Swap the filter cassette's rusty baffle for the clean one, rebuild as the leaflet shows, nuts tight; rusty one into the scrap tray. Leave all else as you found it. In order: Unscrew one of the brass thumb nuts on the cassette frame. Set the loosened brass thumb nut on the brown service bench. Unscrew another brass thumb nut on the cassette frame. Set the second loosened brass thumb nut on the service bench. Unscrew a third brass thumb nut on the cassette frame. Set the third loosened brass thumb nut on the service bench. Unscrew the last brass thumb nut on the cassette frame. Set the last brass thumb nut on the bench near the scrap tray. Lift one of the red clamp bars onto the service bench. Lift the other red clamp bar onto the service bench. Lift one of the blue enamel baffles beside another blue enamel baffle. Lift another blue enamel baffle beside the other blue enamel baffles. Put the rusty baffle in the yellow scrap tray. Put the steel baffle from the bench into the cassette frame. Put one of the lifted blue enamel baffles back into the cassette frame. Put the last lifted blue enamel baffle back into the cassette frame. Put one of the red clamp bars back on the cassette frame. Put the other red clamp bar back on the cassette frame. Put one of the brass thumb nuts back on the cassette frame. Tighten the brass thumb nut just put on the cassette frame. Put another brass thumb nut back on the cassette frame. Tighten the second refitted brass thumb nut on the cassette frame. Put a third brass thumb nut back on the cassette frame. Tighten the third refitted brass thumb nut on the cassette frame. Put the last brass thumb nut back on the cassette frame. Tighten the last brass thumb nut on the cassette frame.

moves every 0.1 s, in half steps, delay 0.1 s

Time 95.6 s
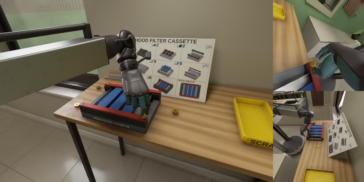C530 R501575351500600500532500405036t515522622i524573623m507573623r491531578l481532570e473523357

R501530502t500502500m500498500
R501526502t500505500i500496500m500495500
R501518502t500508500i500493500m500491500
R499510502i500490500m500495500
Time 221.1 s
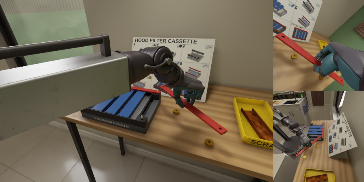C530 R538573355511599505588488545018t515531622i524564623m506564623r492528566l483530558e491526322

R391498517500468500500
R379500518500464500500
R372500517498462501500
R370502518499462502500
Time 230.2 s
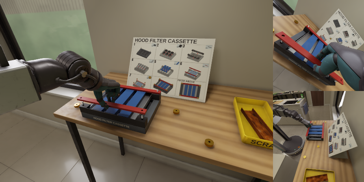C530 R470578365506600502539496592018t515532622i524564623m507565623r492529564l483531556e443526318

R499510502
R501510502
R501508502
R500506500501500502500
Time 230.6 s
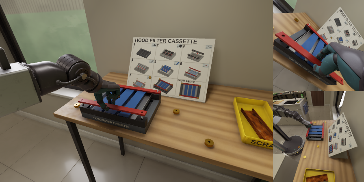C530 R470580365507600501539497592018t515532622i524564623m507565623r492529564l483531556e443528319

R500506500501500504500
R501506502
R501504502501500502500
hold
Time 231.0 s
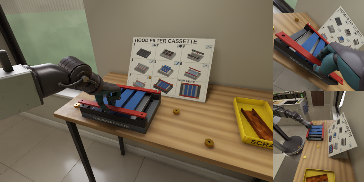C530 R469581365505600501539497592018t515532622i524564623m507565623r492529564l483531556e443529319

hold
R501506502
R501512502
R501514502
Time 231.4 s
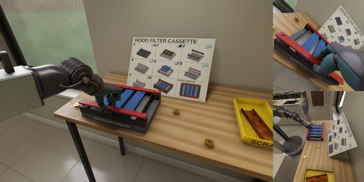C530 R470582365505600501539497592018t515532622i524564623m507565623r492529564l483531556e444530319

R500514500t502507498i499496499m499495498
R500508500499500498500t501502500i500499500m500498500
Rt500499500i500501500m500501500r500500501
R501504502r500500501
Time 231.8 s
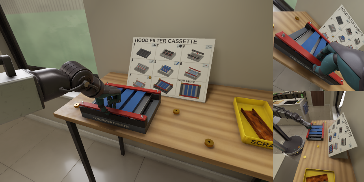C530 R470584365505600502539496592019t516531622i523564623m507564623r492529564l483531556e444532318

R501502502t500500499i500501500m500502500r500500499
R501496502t500500499i500502500r500500499
R501488502t500498500i500504500m500505501
R501482502t500494500i500506500m500507500r500500503l500500504
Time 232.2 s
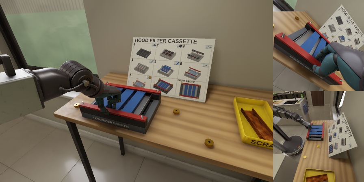C530 R470584365506600501539496592022t516529622i524566623m507566623r492529564l483531557e443532318

R501484502m500505500r499501506l500500505
R501490502l500500506
Rm499500500l500501509
Rr500501503l500501505
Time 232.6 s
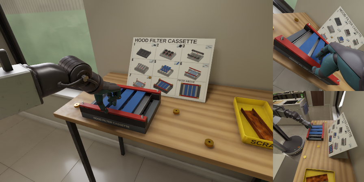C530 R470581365506600501539497592033t515524622i524572623m507572623r491530570l482531562e444529319

Rr500501503l500502504
R499498502t500499501i500501500m500502500r500501503l500501502
R497486503500492500500r500501503l500501503
R491472506501484502500t500499500i500501500r500501503
R476472517499476502500
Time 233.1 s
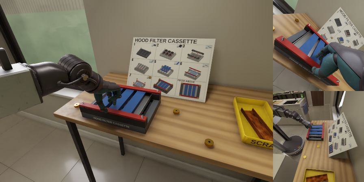C530 R469580365506600501538497592035t515523622i524572623m506572623r491531575l482532566e444528318

R454482531498468501500r500500502l500500501
R432490547499460502500l500500503
R412498559499454502500
R400502566499450502500
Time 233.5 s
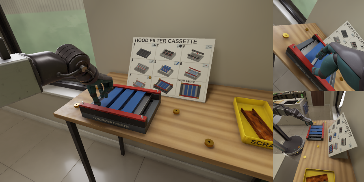C530 R459574372504600502514498599036t515522622i524573623m506573623r492532578l482532569e442524323

R392502570499446502500
R394502570499446502500
R400504566497448503500
R415510556497454503500
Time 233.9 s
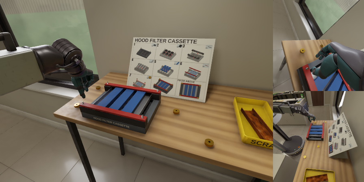C530 R440574385503600502479499598036t515522622i524573623m506573623r492532578l482532571e434524339

R435522544499458504500
R460546527499460504500
R479564516499462502500
R492560508498470501500
